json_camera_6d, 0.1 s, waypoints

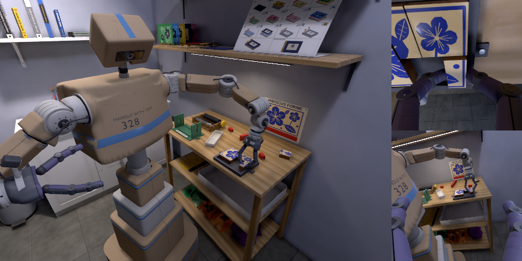R -281 89 481, 73 -26 63, 65 55 -53, 126, tips 0 -74 146, 0 74 147. L 251 170 954, -23 93 27, 62 36 -70, 20, tips 0 18 145, 0 -19 146. Base. Camera 634, -1 -89 -46
{"right": {"position": [-0.281, 0.089, 0.481], "rotation": [0.206, -0.795, -0.570, 0.647, 0.548, -0.531], "gripper": 0.126, "thumb": [0.000, -0.074, 0.146], "index": [0.000, 0.074, 0.147]}, "left": {"position": [0.251, 0.170, 0.954], "rotation": [0.749, -0.009, 0.662, 0.620, 0.359, -0.697], "gripper": 0.020, "thumb": [0.000, 0.018, 0.145], "index": [0.000, -0.019, 0.146]}, "base": [0.000, 0.000, 0.000]}

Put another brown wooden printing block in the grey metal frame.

{"right": {"position": [-0.281, 0.089, 0.481], "rotation": [0.206, -0.796, -0.568, 0.647, 0.547, -0.532], "gripper": 0.126, "thumb": [0.000, -0.074, 0.146], "index": [0.000, 0.074, 0.147]}, "left": {"position": [0.252, 0.175, 0.956], "rotation": [0.745, -0.012, 0.667, 0.627, 0.354, -0.693], "gripper": 0.006, "thumb": [0.000, -0.012, 0.128], "index": [0.000, 0.026, 0.117]}, "base": [0.001, 0.000, 0.000]}
